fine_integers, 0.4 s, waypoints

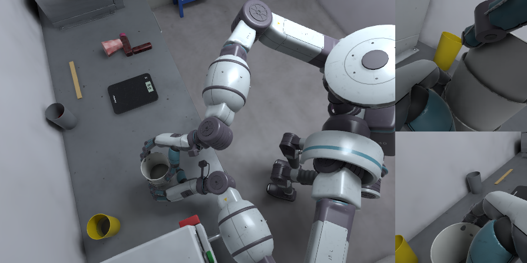R 661 450 203, 19 69 -70, 96 -28 -2, 86, tips 23 5 153, 31 112 155, 6 112 154. L 661 458 65, 79 -28 -54, -33 -94 0, 88, tips 22 -4 153, 30 -113 155, 5 -112 154. Camera 426 570 1005, 18 -34 -92, -92 -39 -4
66128,45038,20272,-20250,-15019,-8405,8604,2257,529,15334,3086,11170,15475,624,11177,15417,66111,45757,6456,25862,-4401,14150,8813,2155,-397,15303,2950,-11265,15471,529,-11234,15400

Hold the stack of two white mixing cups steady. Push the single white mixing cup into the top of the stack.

66117,45055,20294,-20279,-15003,-8298,8692,2254,430,15334,3152,11233,15481,624,11327,15434,66119,45767,6507,25865,-4424,14175,8665,2146,-459,15293,3004,-11205,15475,547,-11078,15414
